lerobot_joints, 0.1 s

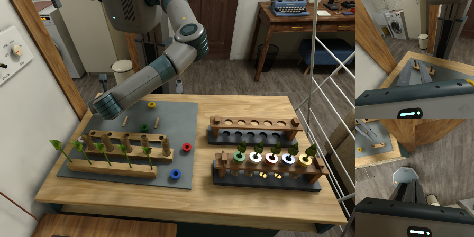R joints 127 38 -85 128 130 -93 92, 373 -142 1260, 0 0 -100, 0 -100 0, 2. L joints 80 42 -99 76 147 -85 73, 549 170 971, -55 -67 -49, -77 63 0, 26. Torso joints 748. Base. Camera 998 744 1485, -62 -33 -71, -43 90 -5
{"right_j1.pos": 126.8, "right_j2.pos": 38.0, "right_j3.pos": -85.1, "right_j4.pos": 127.6, "right_j5.pos": 129.7, "right_j6.pos": -93.4, "right_j7.pos": 92.2, "right_grip.pos": 2, "left_j1.pos": 80.5, "left_j2.pos": 41.8, "left_j3.pos": -99.3, "left_j4.pos": 75.8, "left_j5.pos": 147.0, "left_j6.pos": -85.2, "left_j7.pos": 73.0, "left_grip.pos": 20, "t1.pos": 747.9, "forward.pos": 0.0, "left.pos": 0.0, "turn_left.pos": 0.0}

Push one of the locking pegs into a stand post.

{"right_j1.pos": 126.8, "right_j2.pos": 38.0, "right_j3.pos": -85.1, "right_j4.pos": 127.6, "right_j5.pos": 129.7, "right_j6.pos": -93.4, "right_j7.pos": 92.2, "right_grip.pos": 5, "left_j1.pos": 80.4, "left_j2.pos": 41.9, "left_j3.pos": -99.4, "left_j4.pos": 76.4, "left_j5.pos": 146.9, "left_j6.pos": -84.7, "left_j7.pos": 73.1, "left_grip.pos": 20, "t1.pos": 747.9, "forward.pos": 0.0, "left.pos": -0.1, "turn_left.pos": 0.0}
